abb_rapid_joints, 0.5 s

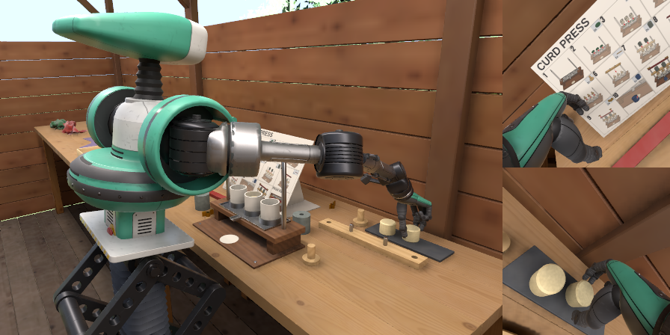R joints 91 32 -110 51 -110 39 -145, 714 -299 43, 0 -17 -99, 100 0 0, 58, tips 15 10 125, 24 83 126, 6 83 125, -10 41 66, -21 39 59. L joints 43 88 -41 97 87 -47 1, 513 462 152, 0 0 -100, -99 14 0, 69, tips 15 -5 125, 23 -89 125, 6 -89 126, -10 -40 66, -22 -39 59. Torso joints 236. Base. Camera -267 -839 553, 56 78 -28, 81 -59 -3
T_ROB_R: MoveAbsJ [91.4,31.6,-110.3,51.2,-109.9,38.7,-145.4], vmax, fine, tool0;
T_ROB_R: g_MoveTo 58.3;
T_ROB_R: Set_thumb [15.3,10.1,124.6];
T_ROB_R: Set_index [23.9,83.4,125.6];
T_ROB_R: Set_middle [6.4,83.4,125.3];
T_ROB_R: Set_ring [-9.7,40.8,66.1];
T_ROB_R: Set_little [-21.0,39.4,59.4];
T_ROB_L: MoveAbsJ [42.6,87.9,-40.9,97.3,87.0,-47.1,0.6], vmax, fine, tool0;
T_ROB_L: g_MoveTo 68.7;
T_ROB_L: Set_thumb [15.2,-4.8,124.5];
T_ROB_L: Set_index [23.4,-88.5,125.3];
T_ROB_L: Set_middle [6.2,-88.5,125.6];
T_ROB_L: Set_ring [-9.8,-40.2,65.7];
T_ROB_L: Set_little [-21.5,-39.1,59.3];
Set_torso [235.8];
Set_base [0.0,0.0,0.0];

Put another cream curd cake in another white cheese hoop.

T_ROB_R: g_MoveTo 42.1;
T_ROB_R: Set_thumb [15.4,17.9,124.7];
T_ROB_R: Set_index [23.9,73.8,125.7];
T_ROB_R: Set_middle [6.3,74.2,125.4];
T_ROB_R: Set_ring [-9.7,40.8,66.3];
T_ROB_R: Set_little [-20.8,39.4,59.4];
T_ROB_L: g_MoveTo 69.0;
T_ROB_L: Set_thumb [15.2,-4.9,124.6];
T_ROB_L: Set_middle [6.2,-88.7,125.6];
T_ROB_L: Set_ring [-9.8,-40.1,65.1];
T_ROB_L: Set_little [-20.9,-39.5,59.4];
